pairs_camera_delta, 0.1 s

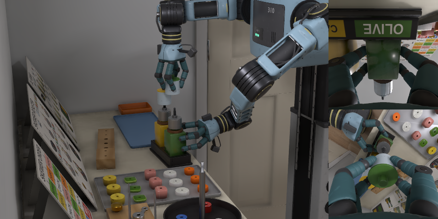R 25 -78 1720, 2 95 30, -62 25 -74, 21, tips 19 -18 129, 19 19 130, -19 19 130, -19 -20 130. L 51 99 1775, -91 33 -26, 35 27 -90, 49, tips 19 33 130, 19 -33 131, -19 -32 131, -19 33 131. Base. Camera 1521, -2 -95 -30

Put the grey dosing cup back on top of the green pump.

R: position x=+7 y=+32 z=+4 rotation rx=-0.1 ry=-0.1 rz=+0.0 grip=-15 thumb thumb_x=-2 thumb_y=+23 thumb_z=-11 index index_x=+2 index_y=-38 index_z=-25 middle middle_x=+2 middle_y=-39 middle_z=-25 ring ring_x=+2 ring_y=+39 ring_z=-26 | L: position x=+0 y=+0 z=+0 grip=-15 thumb thumb_x=+0 thumb_y=-28 thumb_z=-8 index index_x=+2 index_y=+45 index_z=-21 middle middle_x=+2 middle_y=+44 middle_z=-20 ring ring_x=+2 ring_y=-44 ring_z=-21 | base forward=+0 left=+0 turn_left=+0.0
